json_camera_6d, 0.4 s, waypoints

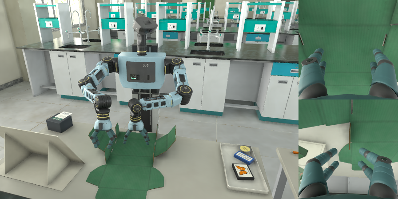R -233 229 1131, -2 99 15, 100 3 -9, 50, tips 19 -33 131, 19 33 131, -19 33 131, -19 -33 131. L -73 236 1279, 1 92 40, 100 3 -9, 112, tips 19 66 131, 19 -66 131, -19 -66 131, -19 66 131. Base. Camera 771, -1 -92 -40
{"right": {"position": [-0.233, 0.229, 1.131], "rotation": [0.098, -0.151, 0.984, 0.995, 0.035, -0.093], "gripper": 0.050, "thumb": [0.019, -0.033, 0.131], "index": [0.019, 0.033, 0.131], "middle": [-0.019, 0.033, 0.131], "ring": [-0.019, -0.033, 0.131]}, "left": {"position": [-0.073, 0.236, 1.279], "rotation": [0.097, -0.401, 0.911, 0.995, 0.029, -0.093], "gripper": 0.112, "thumb": [0.019, 0.066, 0.131], "index": [0.019, -0.066, 0.131], "middle": [-0.019, -0.066, 0.131], "ring": [-0.019, 0.066, 0.131]}, "base": [0.000, 0.000, 0.000]}

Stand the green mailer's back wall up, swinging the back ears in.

{"right": {"position": [-0.230, 0.240, 1.131], "rotation": [0.099, -0.149, 0.984, 0.995, 0.031, -0.096], "gripper": 0.041, "thumb": [0.019, -0.028, 0.131], "index": [0.019, 0.028, 0.131], "middle": [-0.019, 0.028, 0.131], "ring": [-0.019, -0.028, 0.131]}, "left": {"position": [-0.072, 0.259, 1.287], "rotation": [0.097, -0.402, 0.911, 0.995, 0.029, -0.093], "gripper": 0.112, "thumb": [0.019, 0.066, 0.131], "index": [0.019, -0.067, 0.131], "middle": [-0.019, -0.066, 0.131], "ring": [-0.019, 0.066, 0.131]}, "base": [0.000, 0.000, 0.000]}
